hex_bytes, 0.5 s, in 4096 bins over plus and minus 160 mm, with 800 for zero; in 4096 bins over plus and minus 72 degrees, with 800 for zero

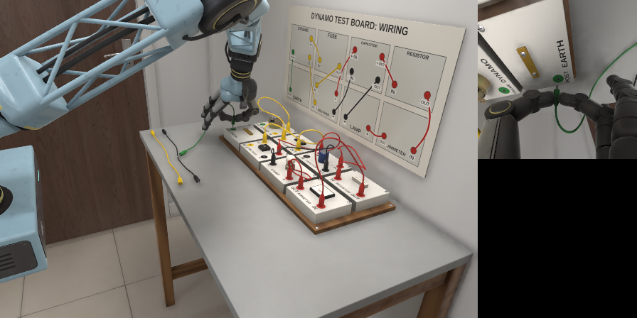R -16 434 1134, -12 93 35, -99 -8 -14, 4, tips 0 -16 158, 30 94 176, 0 11 161, -30 94 177. Camera 503, 0 46 89, 100 0 0

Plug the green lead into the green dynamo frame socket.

7BB7FD70B81580B827FFF800800800800800800800800800800800800
